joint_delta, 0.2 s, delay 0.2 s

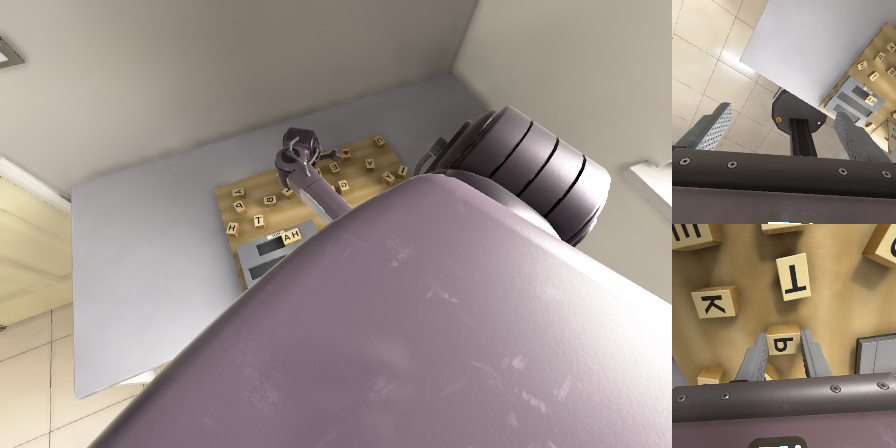R joints 9 0 12 80 48 -88 61, 454 -353 36, 0 0 -100, -85 52 0, 33. L joints 145 15 -139 74 -81 57 130, 545 192 542, 0 0 -100, 0 -100 0, 110. Torso joints 869. Base. Head -50 64. Camera 96 -49 759, 28 -34 -90, -77 -64 0

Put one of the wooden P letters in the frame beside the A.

R492528466533520455510487 L500500500501500500500500 B500500500 E501500
